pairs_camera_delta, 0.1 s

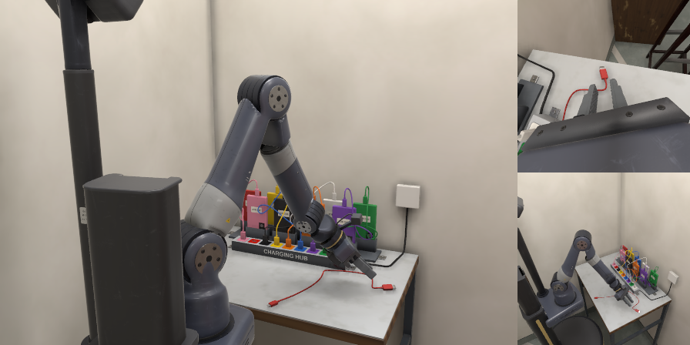R 289 258 1247, 73 66 19, 5 22 -97, 26. Base. Camera 590, -1 -97 -22

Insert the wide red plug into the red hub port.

position x=+4 y=+3 z=+0 rotation rx=+1.2 ry=-0.3 rz=+0.1 | base forward=+0 left=+0 turn_left=+0.0
